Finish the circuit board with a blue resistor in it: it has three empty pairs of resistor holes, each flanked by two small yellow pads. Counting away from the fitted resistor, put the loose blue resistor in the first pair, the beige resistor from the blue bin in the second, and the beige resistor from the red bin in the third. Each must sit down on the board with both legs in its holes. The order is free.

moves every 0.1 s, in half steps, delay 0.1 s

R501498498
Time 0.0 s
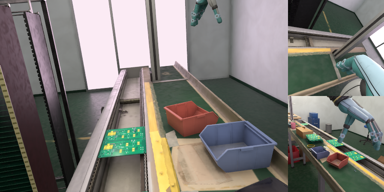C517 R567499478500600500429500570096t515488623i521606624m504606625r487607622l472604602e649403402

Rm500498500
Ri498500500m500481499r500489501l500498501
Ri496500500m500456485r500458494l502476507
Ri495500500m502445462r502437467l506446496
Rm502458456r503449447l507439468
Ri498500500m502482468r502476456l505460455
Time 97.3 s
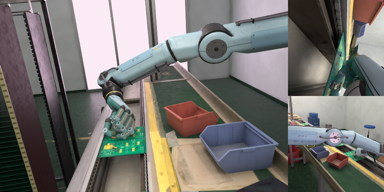C517 R471575387459554427587500451006t517531607i518561608m506544571r490540563l479539557e554516413

Rm500500497r500500497
Rm500500497r500500497l501501498
hold
Rt501504498i501494497m500500498l500500499
Rt500501499i500498499m500500501r500500501l500500501
Rt500499500i500501500l500499501
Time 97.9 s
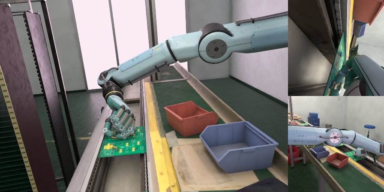C517 R471575387459554427587500451006t517531607i518561608m506544566r491540559l479540553e554516413

hold
Rt500498500i500501500
Rt500498500i500502500
Rt500496501i499505500
R503500499t500492500i499510500m500500502r500500502l500500502
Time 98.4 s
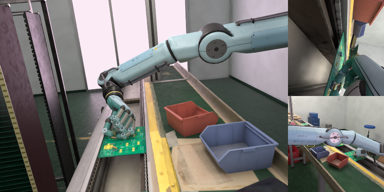C517 R471575386459554427587500451008t517530606i518562608m506544567r491540560l479539554e554516413

Rt500489501i498513500m500500504r499501504l500500503
Rt501488502i499511500m500500505l500500503
Rt501491500i499504500m500500504r500501503l500500503
Rt502494499i500498500m500500503r500500502
Rt503496499r500500502
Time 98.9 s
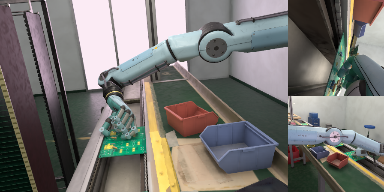C517 R471575386458554427587501451026t514518607i516575608m506544573r490541564l478539558e554515413

Rl500500501
Rt503499500i500499500
Rt504499500
Rt504500500
Rt505501500
Rt505501500
Rt506501499
Rt505501499
Rt505501500
Rt505501500
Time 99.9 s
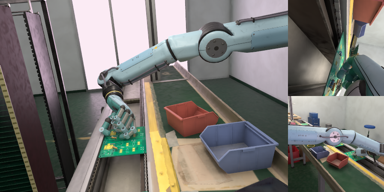C517 R471575386458554427587501451023t517520606i517572608m506544574r490540566l478539559e554515413

hold
Rt504501500
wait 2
R505500498
R505494498
R508486497t504500501
R508478497499502497500t502500501
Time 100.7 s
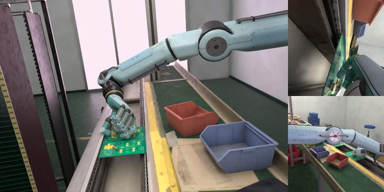C517 R471574387458555427587501451022t519521606i517572608m506544574r490540566l478539559e554514412

R510472498502508496500
R510470498503514493500t497500500
R510474498507522490500t497501500
R507482499509530489500t497501500
R504488500511534485500
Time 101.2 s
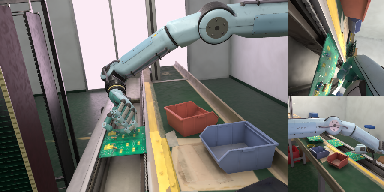C517 R472570386454558432582498443021t518521607i517572608m506544574r490540566l478539559e554501409

R503492499511538485500
R501494498512538484500
R501494498514538484500
R499494497514538484500
R499494497514540484500
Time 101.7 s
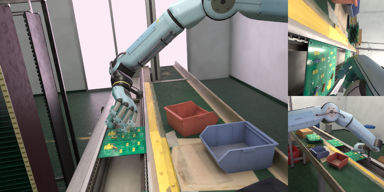C517 R472569387446569452564496423021t517522607i517572608m506544574r490540566l478539559e555484403

R498494499511540485500
R499494497511538485500
R498494499511538485500
R499496497511534485500
R499496497509530489500
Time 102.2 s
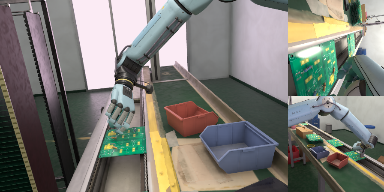C517 R471569387443578474539497408021t517522607i517572608m506544574r490540566l478539559e558474396

R499496497509524491500
hold
hold
hold
hold
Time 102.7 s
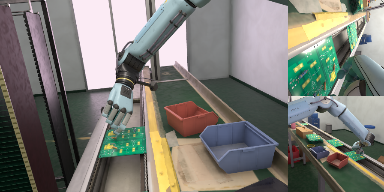C517 R471569388445582485526500404021t517522607i517572608m506544574r490540566l478539559e560469392

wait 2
R503498499498494504500
R502498501495486506500
R502502501493478510500
R502502501491470511500
R502504501490466513500
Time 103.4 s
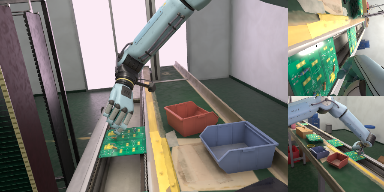C517 R471569387443579478535499406021t517522607i517572608m506544574r490540566l478539559e559471394

R503504503489462515500
R502504501488460516500
R501504503488460516500
R500504500486460516500
R499506502486460516500
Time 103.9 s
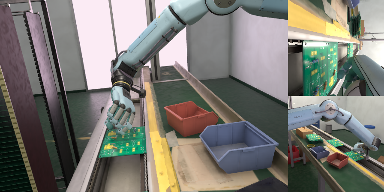C517 R471570387445571456559496420021t517522607i517572608m506544574r490540566l478539559e556481401

R499504502486460516500
R499504502488460516500
R500504500488462516500
R500508500489464515500
R500510500490470513500
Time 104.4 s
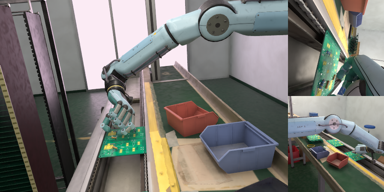C517 R470571387453560435580498440021t517522607i517572608m506544574r490540566l478539559e554499408

R502514501493478510500
R503514499
R503512499498494504500
R502510501
R502506501
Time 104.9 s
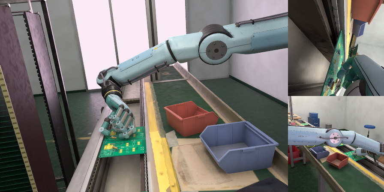C517 R470574386459555427587500451021t517522607i517572608m506544574r490540566l478539559e554516413

hold
Rt501500500
hold
Rt502499500
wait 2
Rt502503500i500497500
Rt502504500i501495500
hold
